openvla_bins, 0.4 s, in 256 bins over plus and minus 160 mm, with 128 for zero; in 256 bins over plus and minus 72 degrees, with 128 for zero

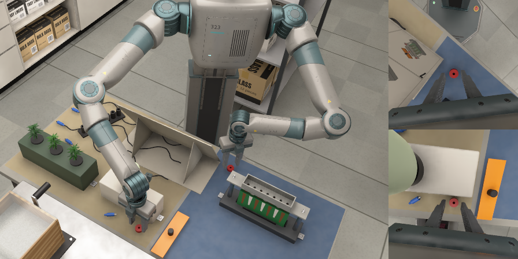R -205 347 1519, -7 66 75, 85 43 -31, 46. L 154 142 1736, -7 66 74, 95 -19 26, 46. Base. Camera 1414, 7 -67 -74

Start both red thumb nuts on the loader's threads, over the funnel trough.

128 133 133 127 127 128 91 128 134 133 128 128 128 91 128 128 128
